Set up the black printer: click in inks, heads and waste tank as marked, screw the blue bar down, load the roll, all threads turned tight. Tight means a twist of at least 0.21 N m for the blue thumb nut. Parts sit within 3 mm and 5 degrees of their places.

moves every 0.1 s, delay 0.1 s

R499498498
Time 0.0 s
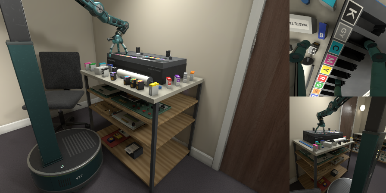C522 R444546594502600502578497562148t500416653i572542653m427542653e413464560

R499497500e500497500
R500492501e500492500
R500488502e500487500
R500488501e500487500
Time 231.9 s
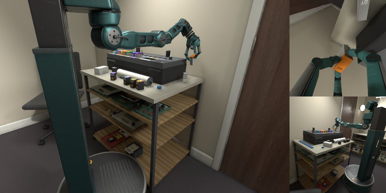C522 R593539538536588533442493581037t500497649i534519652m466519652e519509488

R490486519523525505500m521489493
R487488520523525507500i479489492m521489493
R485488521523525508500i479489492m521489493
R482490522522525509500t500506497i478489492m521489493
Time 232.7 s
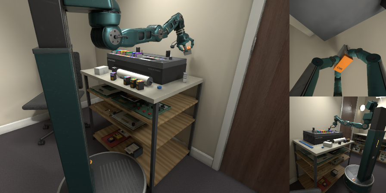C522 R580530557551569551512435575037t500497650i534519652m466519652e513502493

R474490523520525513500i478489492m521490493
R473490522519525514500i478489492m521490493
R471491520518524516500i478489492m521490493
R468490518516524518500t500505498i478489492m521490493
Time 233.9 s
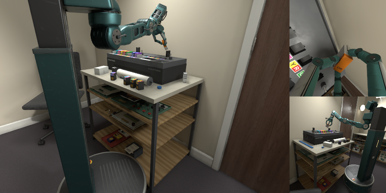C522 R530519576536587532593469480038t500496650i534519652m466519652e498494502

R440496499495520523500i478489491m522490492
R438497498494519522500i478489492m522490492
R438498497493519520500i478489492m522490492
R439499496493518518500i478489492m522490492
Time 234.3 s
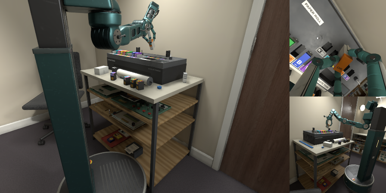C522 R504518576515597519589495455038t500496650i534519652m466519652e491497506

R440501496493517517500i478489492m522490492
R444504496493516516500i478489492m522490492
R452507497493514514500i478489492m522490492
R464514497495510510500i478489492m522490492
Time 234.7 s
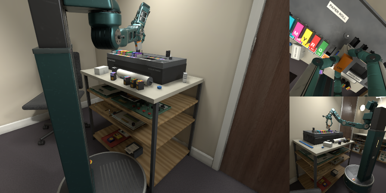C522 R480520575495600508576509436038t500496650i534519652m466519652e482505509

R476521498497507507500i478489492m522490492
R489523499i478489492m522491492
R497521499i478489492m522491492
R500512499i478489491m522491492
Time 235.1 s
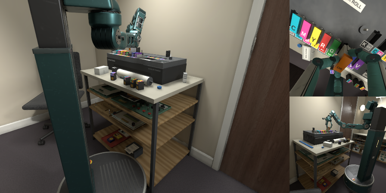C522 R473528575489599506572512431038t500496650i534519652m466519652e480515509

Ri478489491m522491492
R501499500i478489491m522491492
Ri478489492m522491492
R501500500i478489492m522491492
R501501500502501503500i478489492m522491492
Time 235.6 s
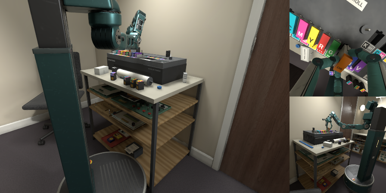C522 R473530575489599506572512431038t500496650i534519652m466519652e480516509

R501502499503501505500i478489491m522491492
R501503499i478489491m522491492
R501503499501500501500i478489491m523491492
Ri478489492m523491492
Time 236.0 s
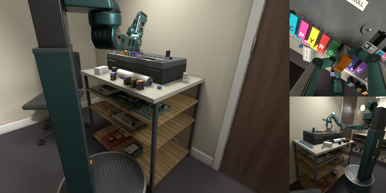C522 R474530574485598510570517431038t500496650i534519651m466519652e481520508

R500501498i478489492m523491492
R498500499498500498500i478489492m523491492
R497501500497500497500i478489492m523491492
R497501503495500498500i477489491m523491492
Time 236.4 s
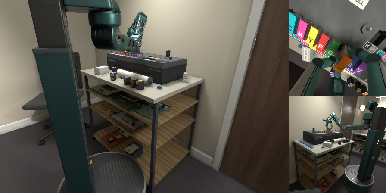C522 R473531574487599508571515431038t500496650i534519651m466519652e480519509

R499503504493500499500i477489491m523491492
R501503504494500500500i478490492m523491492
R502504503496500502500i478490492m523491492
R502504502497500503500i477489491m523491492
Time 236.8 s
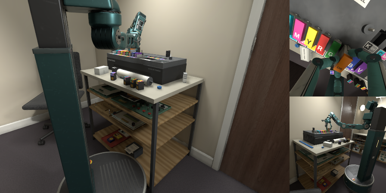C522 R473533575487599500571509430038t500496650i534519651m466519652e480513509

R502504501i477489491m523491492
R501504500i477490492m523491492
R500504500i478490492m523491492
R500504500i477490491m523491492
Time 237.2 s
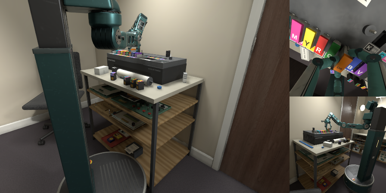C522 R474535576485599498571509430038t500496650i534519651m466519652e481512509

Ri477490491m523491492
Ri477490491m523491492
Ri477490491m523491492
Ri477490491m523491492
R500500500t500504498i481492494m519493494
Rt500501499i493497498m507497498
Rt500499500i501500500m499500500
Rt500499500
Rt500498500i501501500m499501500
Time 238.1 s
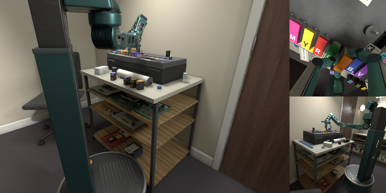C522 R474536576485599498571509430041t500495650i535520652m465520652e481513509

Rt500497500i501501500m499501500
Rt500493500i504502500m496502500
Rt500481501i509505500m491505500
Rt500466502i514508501m487508501
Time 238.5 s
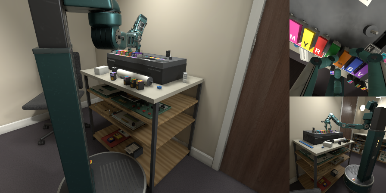C522 R474536576485599498571509430047t500492650i538522652m462522652e481513509

Rt500458501m488507501
Rt500465498i506503500m494504500
Rt500490500i501500500m499500500
Rt500505501i498499500m502499500
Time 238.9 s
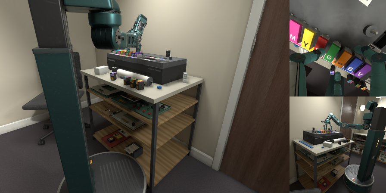C522 R474536576485599498571509430096t500446651i550529652m450529653e481513509

Rt500510502i497498500m503498500
Ri496498500m504498500
Ri496498500m504497500
Rt500501500i496498500m504497500
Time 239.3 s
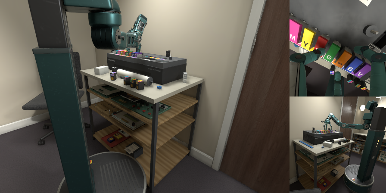C522 R474536576485599498571509430085t500455653i546527652m454527653e481513509

Ri496497500m504497500
Ri495497500m504497500
Ri495497500m504497500
Ri496498500m504498500
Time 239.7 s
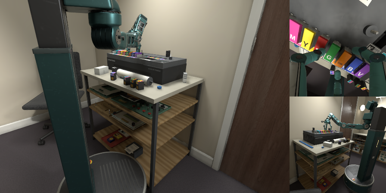C522 R474536576485599498571509430076t500456653i541523653m459524653e481513509

hold
R500498500
R500487500
R500475500t500502500i498499500m502499500
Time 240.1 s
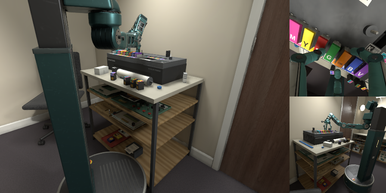C522 R474535576485599498571509430072t500456653i539522653m461522653e481511509

R500478499500500499500t500508500i493496500m507496500
R500491498500500498500t500512500i489494500m511494500
R501500498500500498500t500512500i489494500m511494500
R501502499501500498500t500512500i489494500m511494500
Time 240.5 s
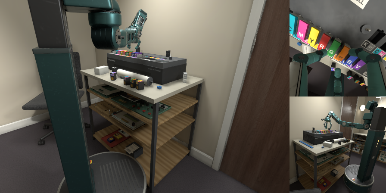C522 R474528575487599498571508430055t500465653i531518653m469518653e480507510

R501501499501500498500t500512500i489494500m511494500
R501501499500500498500t500512500i489494500m511494500
R501500498500500498500t500512500i489494500m511493500
R501501498500500498500i492495500
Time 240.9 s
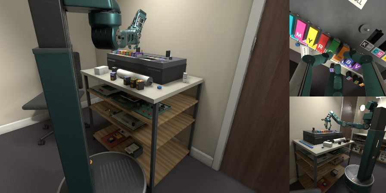C522 R474529575489599498571506430026t500480653i519511653m481511653e480508510

R501501499500500498500t500505498i493496497m507496497
R501501499501500498500t500502499i498499499m502499499
R501500499501500498500t500502500i498499499m503499499
R501501498500500498500t500507498i491495496m509495496
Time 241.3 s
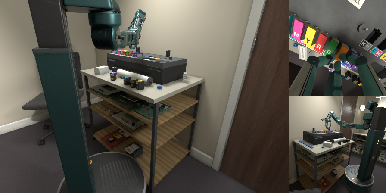C522 R475529575492600499571505430010t500487652i512507651m488507652e479510510

R501500498500500498500t500512494i484491491m516491491
R501501498500500498500t500500501i500500502m500500502
R501501499500500498500t500499501i501501501m499501501
R501501499501500497500t500497502i503502502m497502502
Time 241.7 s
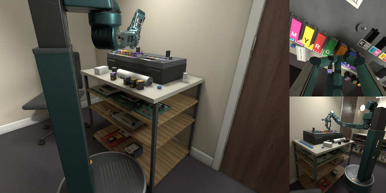C522 R475530574495600499571503430001t500491651i508504651m492504651e478511510

R501501499i502501501m498501501
R500501498500500498500
R501500498500500498500
R501501499500500498500
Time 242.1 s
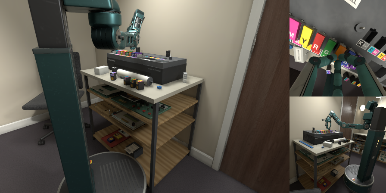C522 R476530573498600500571501430006t500489652i510506652m491505652e478513510

R501504499
R500508499
R500510500
R500511500
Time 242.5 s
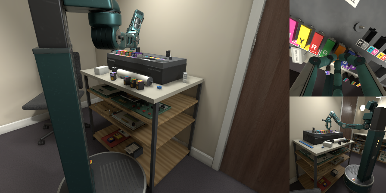C522 R476532573500600500571500430006t500489652i510506652m490505652e477515510

R500509500
R500508500
R500508500
R500511500
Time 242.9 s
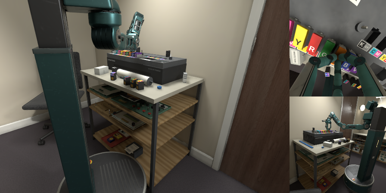C522 R476535573500600500571500430006t500489652i510506652m491505652e477517509

R500513501i500500501
R500516501499500500500
R501518501m499501502
R501521501
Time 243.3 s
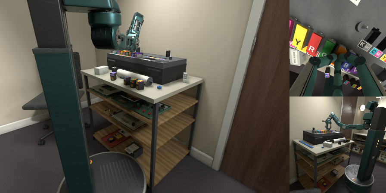C522 R476535573500600502571501430005t500489652i510506651m491505651e477519509

R501523501i500500502
R501526502
R501527502i501500502m498501503
hold
